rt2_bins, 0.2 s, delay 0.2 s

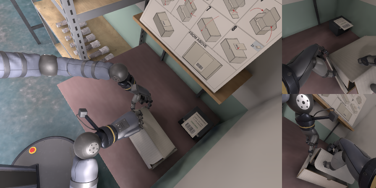R 579 -2 943, 44 15 -88, 86 20 47, 27, tips 14 18 124, 15 76 126, 6 44 75, -10 40 66, -22 39 60. L 645 63 861, -13 -52 -84, -98 -6 19, 46, tips 17 -5 124, 15 -87 125, 6 -44 74, -10 -40 66, -22 -39 59. Base. Camera 470 -164 1528, 26 40 -88, 93 -34 13

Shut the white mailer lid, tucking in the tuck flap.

0 132 129 115 130 122 128 187 128 128 128 128 128 128 128 128 128 128 128 128 128 128 128 128 128 128 128 128 128 135 128 128 128 128 128 128 128 128 128 128 128 128 128 128 128 128 128 128
